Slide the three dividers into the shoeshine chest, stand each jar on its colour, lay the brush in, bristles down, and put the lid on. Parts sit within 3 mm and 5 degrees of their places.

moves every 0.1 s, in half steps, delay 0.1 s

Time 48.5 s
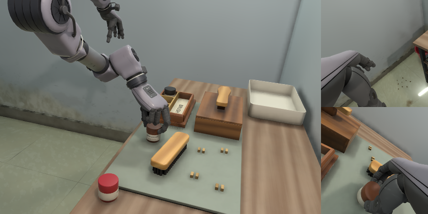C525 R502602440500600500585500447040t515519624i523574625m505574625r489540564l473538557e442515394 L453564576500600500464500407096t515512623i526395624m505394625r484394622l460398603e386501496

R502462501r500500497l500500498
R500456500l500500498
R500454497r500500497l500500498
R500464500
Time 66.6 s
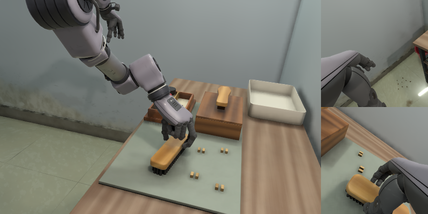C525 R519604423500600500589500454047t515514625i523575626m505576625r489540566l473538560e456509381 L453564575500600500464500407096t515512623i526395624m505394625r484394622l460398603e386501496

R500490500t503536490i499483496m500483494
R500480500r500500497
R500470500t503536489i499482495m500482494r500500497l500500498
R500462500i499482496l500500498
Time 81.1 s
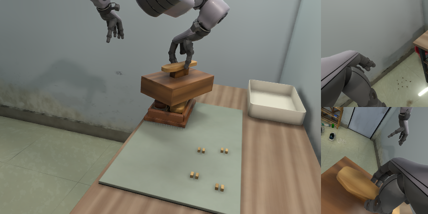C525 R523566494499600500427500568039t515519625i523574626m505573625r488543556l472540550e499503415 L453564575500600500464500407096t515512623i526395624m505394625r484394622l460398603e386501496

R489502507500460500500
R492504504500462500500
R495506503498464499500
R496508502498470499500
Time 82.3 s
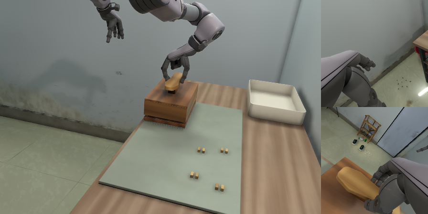C525 R520582495499600499404499529039t515520624i523574626m505573626r488543556l472540550e494505439 L453564575500600500464500407096t515512623i526395624m505394625r484394622l460398603e386501496

hold
hold
R500506497
hold
hold
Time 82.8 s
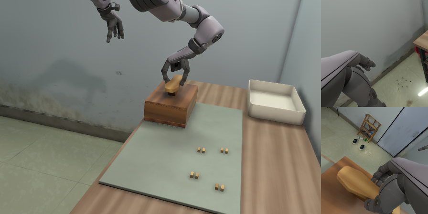C525 R520584495499600499404499529039t515520624i523574626m505574626r488543556l472540550e493504440 L453564576500600500464500407096t515512623i526395624m505394625r484394622l460398603e386501496

R500508497t503526493i499485497m500487496
Rt501509499i500495499m500495499
Rt500499500i500501500m500500501
Rm500501500
hold
Rt500499500i500501500m500500499
Rt500498500i500503500m500502500
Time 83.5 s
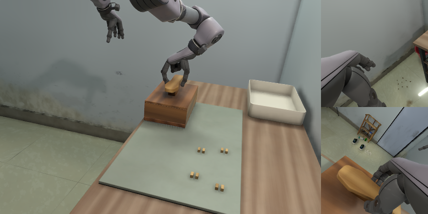C525 R521585495499600499404499529044t515518624i523577626m505576626r488543556l472540550e493504441 L453564576500600500464500407096t515512623i526395624m505394625r484394622l460398603e386501496

Rt500497500m500503500
R500500497
R500500497i500499500m500500499r500499503l500499503
Rt500501500i500498500m500498500r500499505l500499504
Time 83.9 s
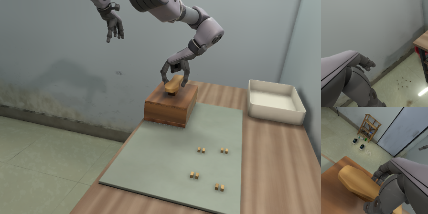C525 R520585495499600499404499529049t515515624i523579626m505579626r488543556l472540551e493505440 L453564576500600500464500407096t515512623i526395624m505394625r484394622l460398603e386501496

R498500499i500497500m500498500r500499506l500499504
Rt500502500r500499506l500499505
hold
R500492500t500497500i500504500m500504500r500499503l500499503
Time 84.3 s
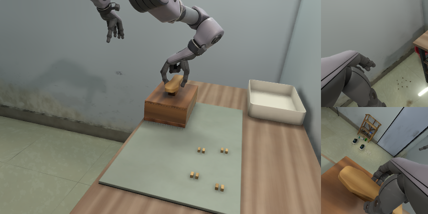C525 R520585494499600499404499529046t515516624i523577626m505577626r489541563l473538556e493505440 L453564575500600500464500407096t515512623i526395624m505394625r484394622l460398603e386501496

R500478500t500493500i501508499m500507500l500499502
R500460500t500490500i501511500m500510500r500500502
R499442502t500489500i501511500m500511500r500500501l500500501
R492430507t500491500m500508500
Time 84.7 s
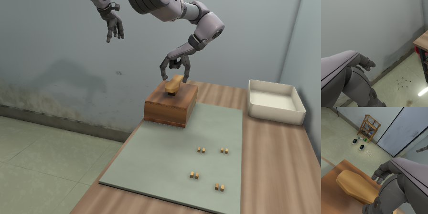C525 R520579494499600499404499529062t515509625i524586626m505585626r489540566l473537559e494505437 L453564576500600500464500407096t515512623i526395624m505394625r484394622l460398603e386501496

R482426516500500500500
R476432524
R473450525m500501500
R477464523
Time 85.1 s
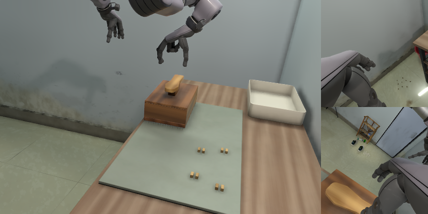C525 R516564498500600499404500529075t515502625i525591626m505591626r489540566l473537559e494506431 L453564576500600500464500407096t515512623i526395624m505394625r484394622l460398603e386501496

R481476518
R489484511
hold
hold
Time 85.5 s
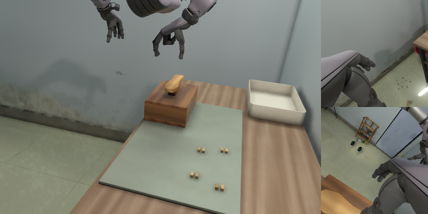C525 R513560501500600499404500529075t515501624i525591626m505592626r489540566l473537559e493506432 L453564576500600500464500407096t515512623i526395624m505394625r484394622l460398603e386501496

hold
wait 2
R500500503
hold
hold
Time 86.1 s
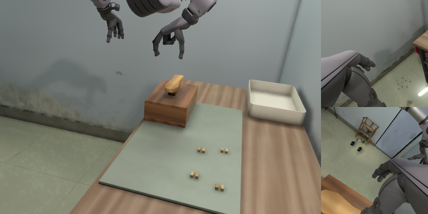C525 R513560501499600499404500529075t515501624i525591626m505592626r489540566l473537559e493506432 L453564575500600500464500407096t515512623i526395624m505394625r484394622l460398603e386501496

hold
hold
hold
hold
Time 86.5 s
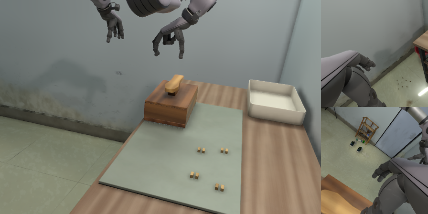C525 R513560501499600499404500529075t515501624i525591626m505592626r489540566l473537559e493506432 L453564576500600500464500407096t515512623i526395624m505394625r484394622l460398603e386501496

hold
hold
hold
hold
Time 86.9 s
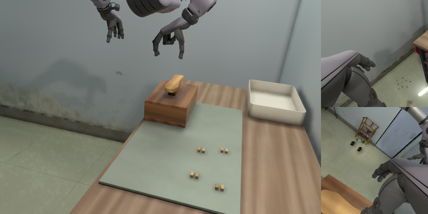C525 R513560501499600499404500529075t515501624i525591626m505592626r489540566l473537559e493506432 L453564576500600500464500407096t515512623i526395624m505394625r484394622l460398603e386501496

done
